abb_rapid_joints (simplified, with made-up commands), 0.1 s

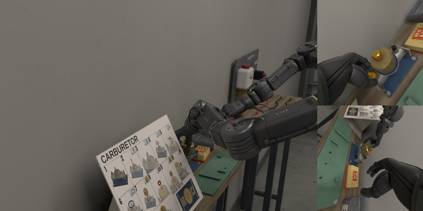R joints 99 60 -126 123 19 -30 42, 505 -181 134, 44 -13 -89, 53 84 14, 40, tips 12 14 105, 20 66 106, 6 66 105, -8 34 55, -18 33 50. L joints 60 24 -73 85 38 -65 46, 597 46 78, -3 1 -100, -96 27 3, 20, tips 13 -23 105, 20 -55 105, 5 -55 106, -8 -35 53, -18 -33 49. Torso joints 856. Base. Camera 95 1419 661, 39 -88 -27, -91 -42 5
T_ROB_R: MoveAbsJ [98.8,60.4,-126.3,122.8,19.2,-30.2,42.2], v10, fine, tool0;
T_ROB_R: g_MoveTo 39.6;
T_ROB_R: Set_thumb [12.2,13.5,104.7];
T_ROB_R: Set_index [20.4,65.7,105.5];
T_ROB_R: Set_middle [5.8,65.8,105.4];
T_ROB_R: Set_ring [-8.0,34.1,55.0];
T_ROB_R: Set_little [-17.5,33.2,50.2];
T_ROB_L: MoveAbsJ [59.7,24.4,-73.1,85.1,37.6,-64.7,46.4], v10, fine, tool0;
T_ROB_L: g_MoveTo 19.7;
T_ROB_L: Set_thumb [12.7,-22.9,104.7];
T_ROB_L: Set_index [20.0,-55.2,105.1];
T_ROB_L: Set_middle [5.2,-55.2,105.8];
T_ROB_L: Set_ring [-8.0,-34.5,52.9];
T_ROB_L: Set_little [-18.4,-33.3,48.9];
Set_torso [856.2];
Set_base [0.0,0.0,0.0];

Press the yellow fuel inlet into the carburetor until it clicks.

T_ROB_R: g_MoveTo 39.8;
T_ROB_R: Set_thumb [12.3,13.3,104.7];
T_ROB_R: Set_index [20.4,65.8,105.5];
T_ROB_R: Set_middle [5.7,65.8,105.4];
T_ROB_R: Set_little [-17.3,33.2,50.3];
T_ROB_L: MoveAbsJ [59.8,24.4,-73.1,85.1,37.6,-64.8,46.4], v10, fine, tool0;
T_ROB_L: g_MoveTo 19.2;
T_ROB_L: Set_thumb [12.8,-23.3,104.7];
T_ROB_L: Set_index [20.0,-55.3,105.1];
T_ROB_L: Set_middle [5.1,-55.3,105.8];
T_ROB_L: Set_ring [-8.0,-34.5,54.9];
T_ROB_L: Set_little [-18.2,-33.3,49.1];
Set_base [-0.1,0.0,0.0];
